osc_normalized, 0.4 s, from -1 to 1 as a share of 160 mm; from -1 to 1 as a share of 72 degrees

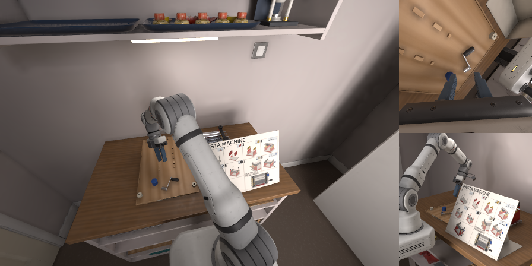R 514 243 992, -55 -15 -83, -57 -66 49, 36. Base. Camera 6 135 1608, 73 -14 -67, -18 -98 0

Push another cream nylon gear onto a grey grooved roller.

[-0.390, 0.432, -0.151, 0.324, 0.188, 0.137, 0.34, 0.000, 0.000, 0.000]
